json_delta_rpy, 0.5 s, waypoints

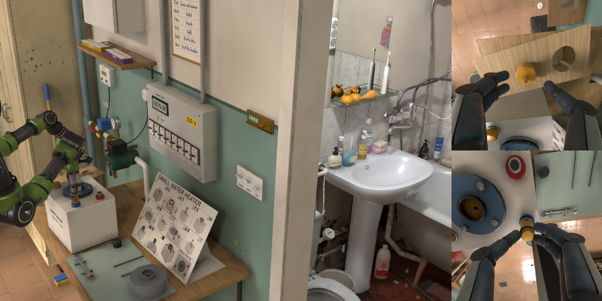R 484 6 272, 0 -2 -100, -25 -97 2, 20, tips 0 -18 146, 12 19 146, -12 18 147. L 649 322 227, 0 0 -100, 92 -40 0, 56, tips 0 37 145, 12 -36 147, -12 -36 146. Base. Camera -408 -1610 1207, 68 62 -40, 67 -74 1

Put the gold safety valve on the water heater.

{"right": {"position": {"x": 0.3, "y": 0.8, "z": 1.0}, "rotation": {"roll": 0.8, "pitch": 0.0, "yaw": 24.5}, "grip": 0.00, "thumb": {"thumb_x": 0.0, "thumb_y": 11.7, "thumb_z": -2.4}, "index": {"index_x": 0.0, "index_y": -7.6, "index_z": -0.5}, "middle": {"middle_x": 0.0, "middle_y": -10.5, "middle_z": -1.6}}, "left": {"position": {"x": 0.3, "y": -0.1, "z": -0.3}, "grip": 0.45, "thumb": {"thumb_x": 0.0, "thumb_y": 0.3, "thumb_z": 0.0}, "index": {"index_x": 0.0, "index_y": 0.0, "index_z": -0.8}, "middle": {"middle_x": 0.0, "middle_y": 0.1, "middle_z": 0.0}}, "base": {"forward": 0.2, "left": 0.1, "turn_left": 0.0}}
